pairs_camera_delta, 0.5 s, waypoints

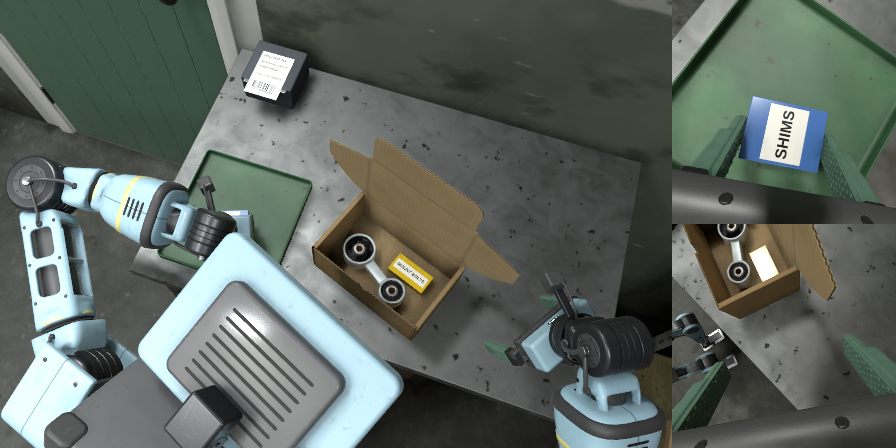R 293 160 946, -26 3 97, 79 -56 23, 110. L -212 3 1192, -2 -7 100, 100 -4 2, 71. Base. Camera 1161, -1 -39 -92

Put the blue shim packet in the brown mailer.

R: position x=+0 y=+0 z=+0 | L: position x=+58 y=-18 z=-89 rotation rx=+0.2 ry=+4.2 rz=+10.6 grip=-1 | base forward=+0 left=+0 turn_left=+0.0
